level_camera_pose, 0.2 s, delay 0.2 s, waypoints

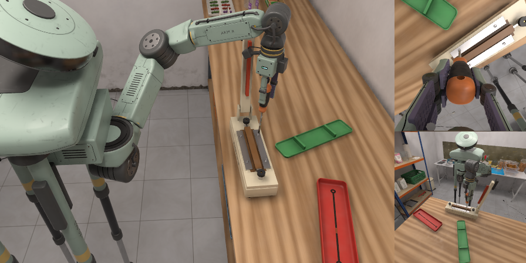R 202 646 864, 0 100 0, -51 0 -86, 31. Base. Camera 889, -1 68 73, 100 1 0
R551661466500600500449500414031 B500500500

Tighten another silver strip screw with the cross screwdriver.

R551661467500600500495500400022
